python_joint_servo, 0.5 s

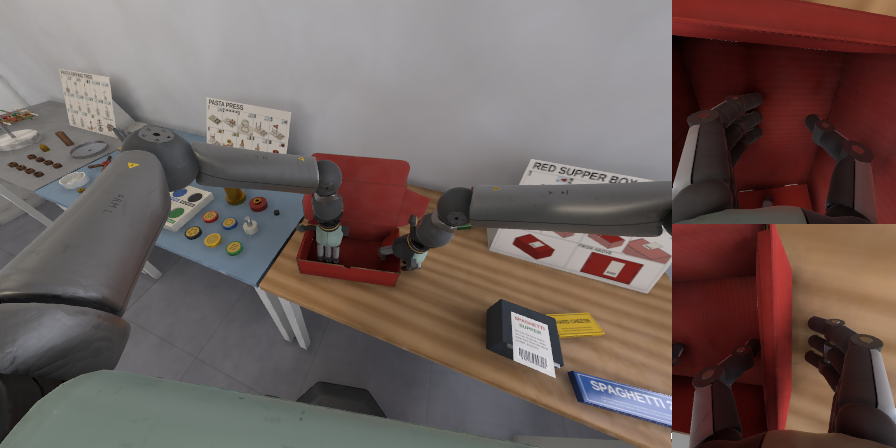R joints 98 35 -119 110 -50 -14 -110, 540 -116 32, 27 18 -95, 4 -98 -17, 55, tips 0 -36 145, 23 35 146, 0 36 147, -23 33 147. L joints 93 21 -110 94 -68 -7 -19, 559 87 26, 16 0 -99, 99 -2 16, 50, tips 0 34 145, 23 -33 146, 0 -33 146, -23 -34 146. Torso joints 683. Base. Camera 130 11 628, 66 9 -74, 14 -99 0
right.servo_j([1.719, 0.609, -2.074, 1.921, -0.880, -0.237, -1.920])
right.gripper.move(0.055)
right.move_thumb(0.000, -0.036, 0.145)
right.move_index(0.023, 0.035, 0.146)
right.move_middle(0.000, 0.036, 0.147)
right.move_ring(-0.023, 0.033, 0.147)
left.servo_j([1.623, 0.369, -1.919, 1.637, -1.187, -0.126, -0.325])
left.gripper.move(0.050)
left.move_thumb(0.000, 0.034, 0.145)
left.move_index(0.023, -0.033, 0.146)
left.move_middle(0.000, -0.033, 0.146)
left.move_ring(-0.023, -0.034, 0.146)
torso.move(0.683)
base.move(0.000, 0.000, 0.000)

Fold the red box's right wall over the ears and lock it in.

right.servo_j([1.720, 0.417, -2.093, 1.835, -1.067, -0.260, -1.755])
right.gripper.move(0.028)
right.move_thumb(0.000, -0.019, 0.142)
right.move_index(0.023, 0.025, 0.145)
right.move_middle(0.000, 0.026, 0.145)
right.move_ring(-0.023, 0.022, 0.145)
left.servo_j([1.603, 0.364, -1.936, 1.641, -1.165, -0.166, -0.319])
left.gripper.move(0.057)
left.move_thumb(0.000, 0.035, 0.145)
left.move_index(0.023, -0.037, 0.148)
left.move_middle(0.000, -0.040, 0.148)
left.move_ring(-0.023, -0.044, 0.148)
torso.move(0.681)
